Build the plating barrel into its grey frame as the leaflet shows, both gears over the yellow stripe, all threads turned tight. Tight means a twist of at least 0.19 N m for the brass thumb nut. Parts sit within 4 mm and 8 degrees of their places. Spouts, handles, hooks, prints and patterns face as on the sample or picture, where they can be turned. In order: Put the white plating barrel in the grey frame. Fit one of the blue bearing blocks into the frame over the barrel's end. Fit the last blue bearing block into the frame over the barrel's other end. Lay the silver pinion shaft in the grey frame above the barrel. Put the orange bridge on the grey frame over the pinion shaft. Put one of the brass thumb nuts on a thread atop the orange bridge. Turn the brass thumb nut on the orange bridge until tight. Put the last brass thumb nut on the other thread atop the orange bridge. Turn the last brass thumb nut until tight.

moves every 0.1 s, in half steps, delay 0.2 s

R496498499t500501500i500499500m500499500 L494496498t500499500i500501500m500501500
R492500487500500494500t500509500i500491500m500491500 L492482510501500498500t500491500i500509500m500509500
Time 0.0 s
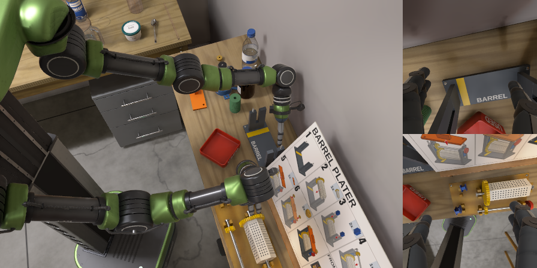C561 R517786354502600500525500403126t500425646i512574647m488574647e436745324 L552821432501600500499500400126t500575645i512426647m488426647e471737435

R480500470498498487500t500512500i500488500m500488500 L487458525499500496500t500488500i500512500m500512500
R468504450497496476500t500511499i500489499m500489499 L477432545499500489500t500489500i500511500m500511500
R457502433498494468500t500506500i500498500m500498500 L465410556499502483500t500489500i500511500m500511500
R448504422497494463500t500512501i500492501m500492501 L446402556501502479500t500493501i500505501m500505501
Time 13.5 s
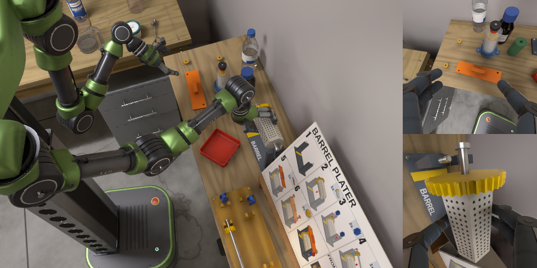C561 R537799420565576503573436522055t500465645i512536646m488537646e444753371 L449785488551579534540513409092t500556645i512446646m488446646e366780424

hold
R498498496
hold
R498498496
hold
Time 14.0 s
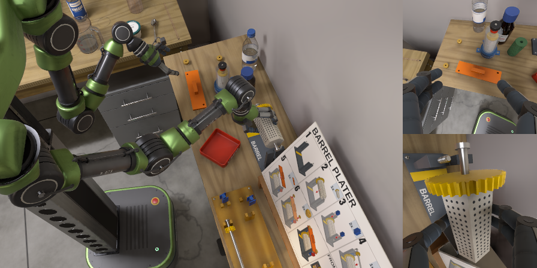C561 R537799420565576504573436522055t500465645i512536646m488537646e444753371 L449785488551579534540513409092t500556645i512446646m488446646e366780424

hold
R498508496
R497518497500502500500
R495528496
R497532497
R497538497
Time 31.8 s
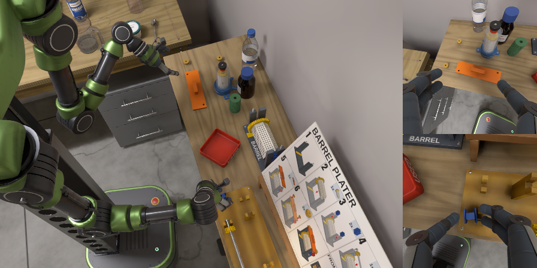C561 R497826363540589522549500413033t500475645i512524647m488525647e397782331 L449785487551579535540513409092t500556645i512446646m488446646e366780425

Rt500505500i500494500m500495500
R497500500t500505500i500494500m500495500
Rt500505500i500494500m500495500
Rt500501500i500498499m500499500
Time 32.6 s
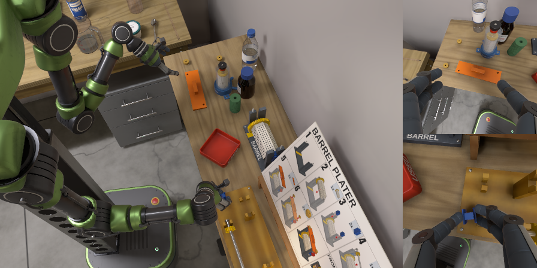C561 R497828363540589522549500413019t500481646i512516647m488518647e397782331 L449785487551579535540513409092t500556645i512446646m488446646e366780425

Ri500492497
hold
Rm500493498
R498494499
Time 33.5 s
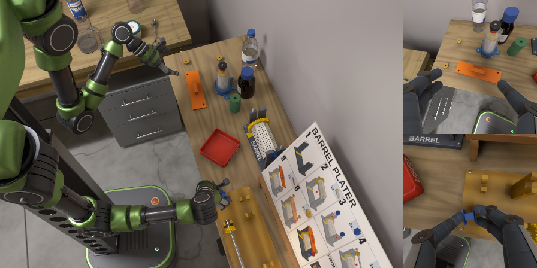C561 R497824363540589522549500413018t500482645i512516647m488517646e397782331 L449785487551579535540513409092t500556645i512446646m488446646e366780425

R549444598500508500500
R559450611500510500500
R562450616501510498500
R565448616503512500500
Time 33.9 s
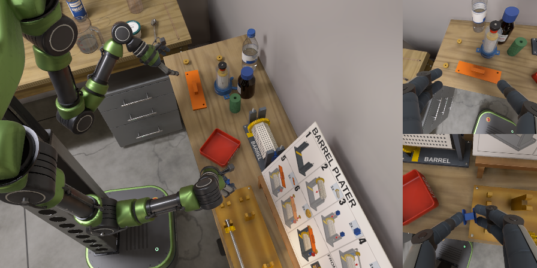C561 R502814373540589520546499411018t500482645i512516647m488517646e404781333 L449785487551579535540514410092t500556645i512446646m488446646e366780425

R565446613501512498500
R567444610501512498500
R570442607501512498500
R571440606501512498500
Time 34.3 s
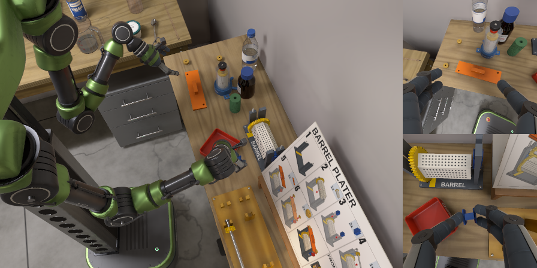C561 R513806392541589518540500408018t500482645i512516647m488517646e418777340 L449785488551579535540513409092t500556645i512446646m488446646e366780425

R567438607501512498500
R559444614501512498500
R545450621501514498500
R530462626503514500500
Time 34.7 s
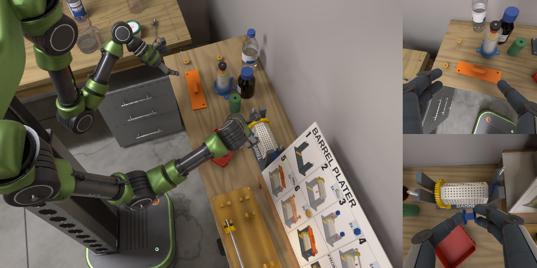C561 R525796410543589515534499406018t500482645i512516647m488517646e432769350 L449785488551579535540513410092t500556645i512446646m488446646e366780424

R514472624503514500500
R502494598503512500500
R495514566
R494520532
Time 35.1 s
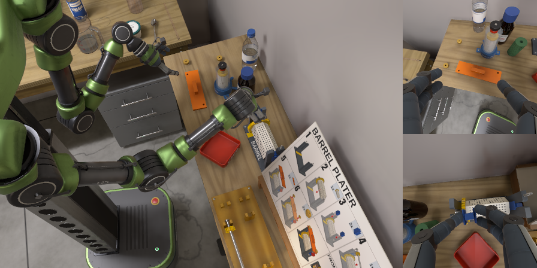C561 R532790431544589512526500403018t500482645i512516647m488517646e441760363 L449785488551579535540513410092t500556645i512446646m488446646e366780424

hold
hold
hold
hold
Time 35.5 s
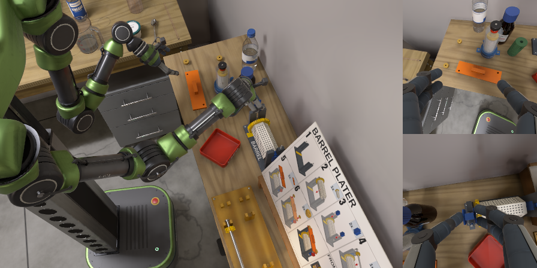C561 R532792440544589511523501403018t500482645i512516647m488517646e441757367 L449785488551579534540513409092t500556645i512446646m488446646e366780424

hold
hold
hold
R498496496
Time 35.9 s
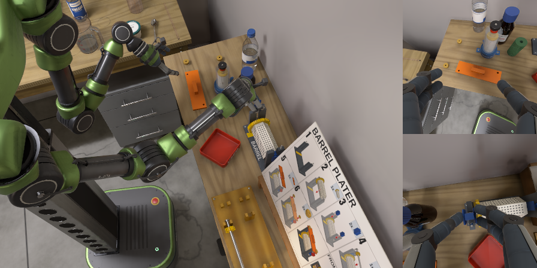C561 R532792440544589511523501403018t500482645i512516647m488517646e441757367 L449785488551579534540513409092t500556645i512446646m488446646e366780424

hold
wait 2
R497504497497502497500
R496508499494502498500
R496518499
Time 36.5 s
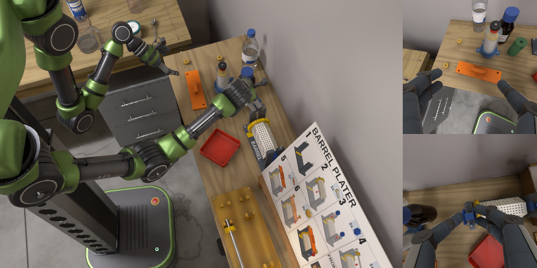C561 R532792440544589511523501403018t500482645i512516647m488517646e441757367 L449785488551579534540513409092t500556645i512446646m488446646e366780424

R496524499497500497500
R497536497
R498546496
R498556496500500500500
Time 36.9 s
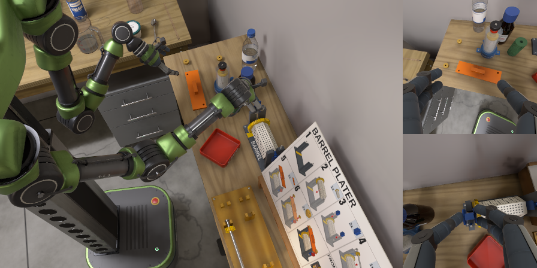C561 R532794440545589508522498402018t500482645i512516647m488517646e441757368 L449785488551579534540513409092t500556645i512446646m488446646e366780424

R498560496
R498554496
R498542496
R498524496
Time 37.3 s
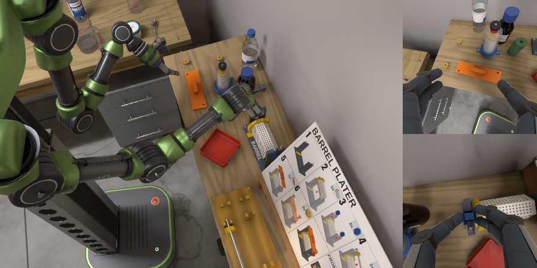C561 R532803440546589508522497402018t500482645i512516647m488517646e440758367 L449785488551579534540513409092t500556645i512446646m488446646e366780424

hold
hold
hold
hold
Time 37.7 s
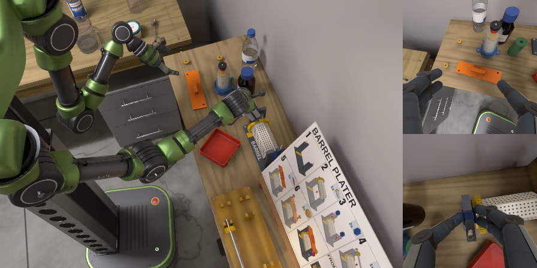C561 R532809440546589508522498402018t500482645i512516647m488517646e440758367 L449785488551579534540513409092t500556645i512446646m488446646e366780424

Rt500504499i500496499m500497499
Rt500501500i500500501m500500501
Rt500499500i500502500m500502500
Rt500497500i500503500m500503500
Rt500496499i500504499m500504499
Rt500492500i500510500m500508500
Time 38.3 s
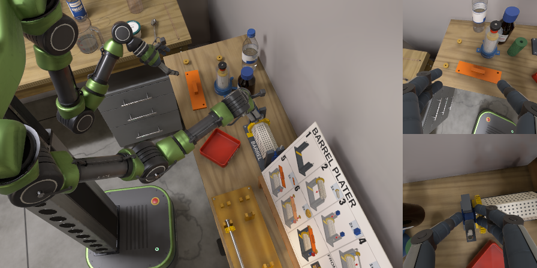C561 R532809440546589508522498402020t500480645i512517647m488518647e440758367 L449785488551579534540513409092t500556645i512446646m488446646e366780424

Rt500492500i500510500m500509500
hold
hold
hold
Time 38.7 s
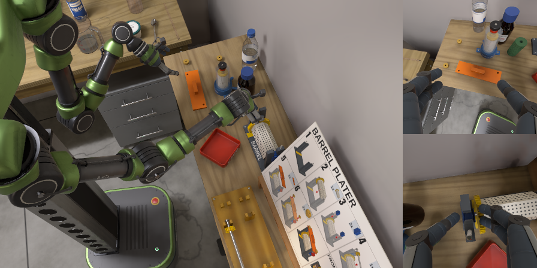C561 R532809439546589508522498402035t500473645i512525647m488525647e440758367 L449785488551579534540513409092t500556645i512446646m488446646e366780424

R497484497
R497460497t500500501
R497432497
R498412496
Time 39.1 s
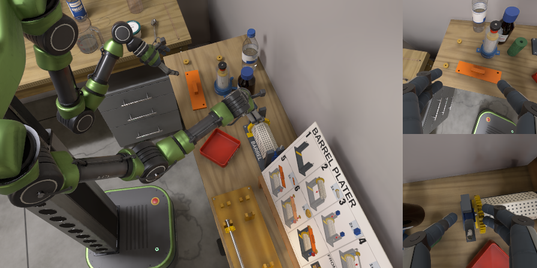C561 R532808440546589508522498402041t500470645i512528647m488529647e440758367 L449785488551579534540513409092t500556645i512446646m488446646e366780424

R498408475494494498500
R497412441489484494500
R494426407482474490500
R490440383477468487500
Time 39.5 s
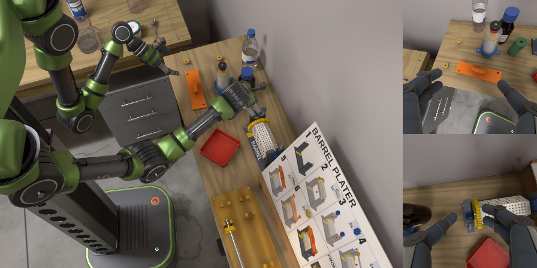C561 R532796439546588508523497403041t500470646i512528647m488529647e440758367 L449785488551579534540513409092t500556645i512446646m488446646e366780424

R487452372474466484500
R480466367473464483500
R473478366472464484500
R466488368472466484500
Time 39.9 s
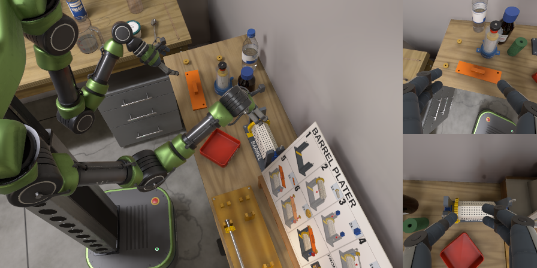C561 R531785422551586506538484409041t500470646i512528647m488529647e439762360 L449785488551579534540513409092t500556645i512446646m488446646e366780424

R461500369470466483500
R455512369471466481500
R452526370471468481500
R447536373471468481500
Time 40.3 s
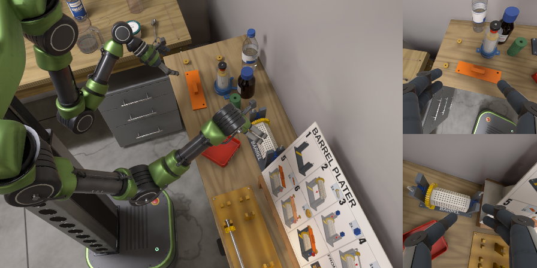C561 R526782401558581504552466422041t500470646i512528647m488529647e433769351 L449785488551579534540513409092t500556645i512446646m488446646e366780424

R444546376471470481500
R442552379472470484500
R445556382473468485500
R448558381473468488500
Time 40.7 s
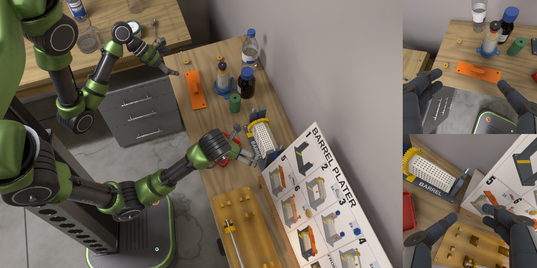C561 R518787379566575504561449439041t500470646i512528647m488529647e420776341 L449785488551579534540513409092t500556645i512446646m488446646e366780424

R453560381473466488500
R459560380474464491500
R465562380474462494500
R469562378473462498500
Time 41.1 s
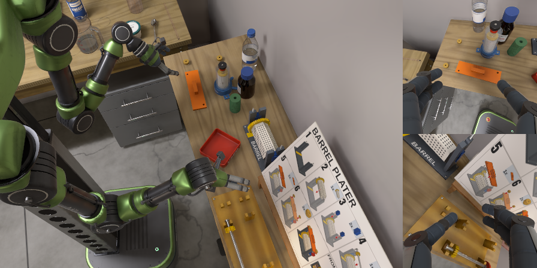C561 R510797360571570506566436460041t500470646i512528647m488529647e404781333 L449785487551579534540513409092t500556645i512446646m488446646e366780425

R473564382473462501500
R478564383473460504500
R482564387475460505500
R485560389475462508500
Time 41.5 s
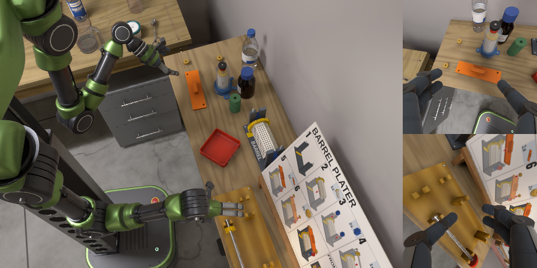C561 R505807339571569511570430485041t500470646i512528647m488529647e395782330 L449785487551579534540513409092t500556645i512446646m488446646e366780425

R491554401478466508500
R493542421481472507500
R495530446488480505500
R496514471492490504500
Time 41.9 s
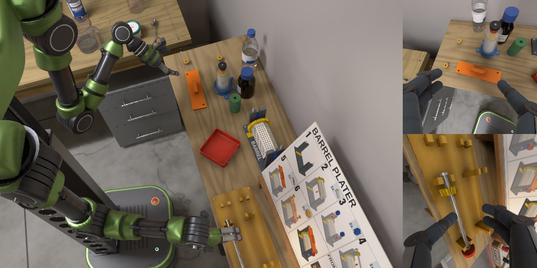C561 R502818321565574517573433511041t500470646i512528647m488529647e396782329 L449785487551579534540513409092t500556645i512446646m488446646e366780425

hold
hold
hold
hold
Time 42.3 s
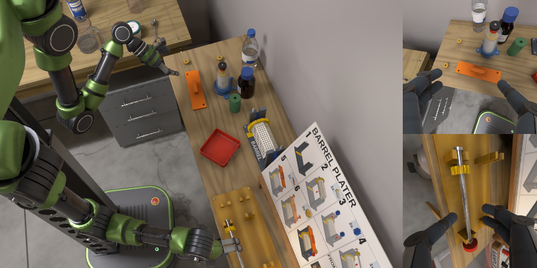C561 R502822314562576519573435521041t500470646i512528647m488529647e398781328 L449785487551579535540514409092t500556645i512446646m488446646e366780425

hold
hold
R500500503
hold
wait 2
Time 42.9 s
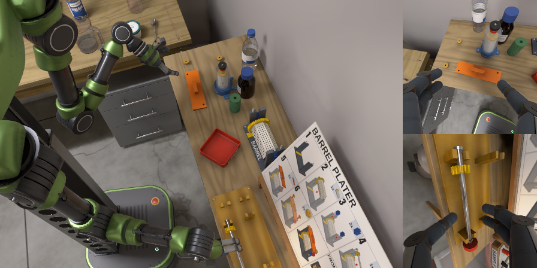C561 R502822314562577518573436521041t500470646i512528647m488529647e398781328 L449785487551579535540514409092t500556645i512446646m488446646e366780425

hold
R503510503t500506500i500494500m500495500
R509524505
R513534506t500506500i500494500m500495500
R516536506t500506500i500494500m500495500
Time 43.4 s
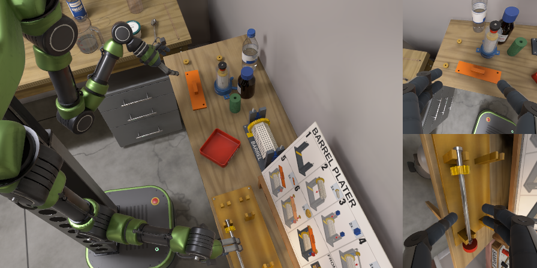C561 R502822314562576518573436521039t500472646i512527647m488528647e398781328 L449785487551579535540514409092t500556645i512446646m488446646e366780425

R515534504t500506500i500494500m500495500
R512530505t500506500i500494500m500495500
R507520504t500506500i500494500m500495500
R502510501500498500500t500506500i500494500m500495500
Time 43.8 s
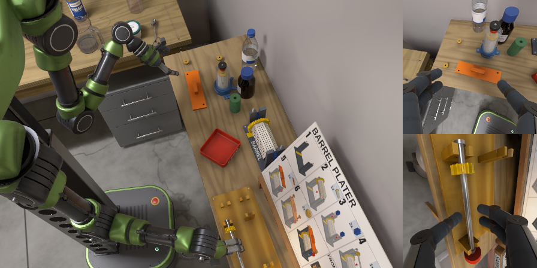C561 R505828315562577518574436521024t500480646i512520647m488521646e400781328 L449785487551579535540514409092t500556645i512446646m488446646e366780425

Rt500506500i500494500m500495500
Rt500506500i500494500m500495500
Rt500506499i500499499m500495500
Rt500501499i500499499m500495500
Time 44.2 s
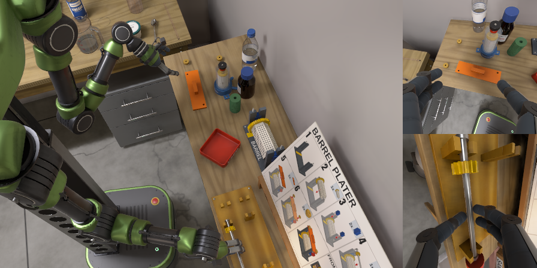C561 R506831316562577519573436522011t500487646i512513647m488516647e400781328 L449785487551579535540514409092t500556645i512446646m488446646e366780425

Rt500503499i500497499m500499500
Rt500507497i500492498m500496498
Rt500513495i500489497m500493497
Rt500515493i500487495m500490496
